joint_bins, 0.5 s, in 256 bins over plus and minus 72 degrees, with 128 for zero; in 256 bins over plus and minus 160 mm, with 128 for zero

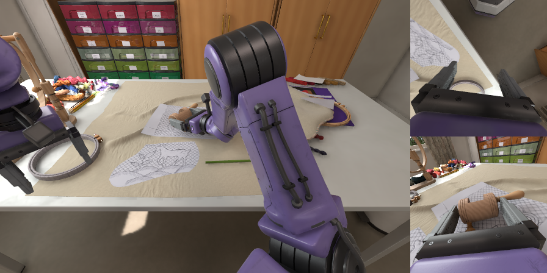R joints 146 3 -32 117 160 -68 51, 597 -427 790, 97 3 -24, 3 -100 0, 94. L joints 148 -6 44 68 14 -103 75, 493 -24 899, 0 0 -100, 0 100 0, 94. Torso joints 462. Camera 110 -60 1189, 54 -55 -64, -71 -71 0

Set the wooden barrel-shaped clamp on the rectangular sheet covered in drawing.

138 124 122 138 122 126 132 254 128 128 128 128 128 128 128 255 129
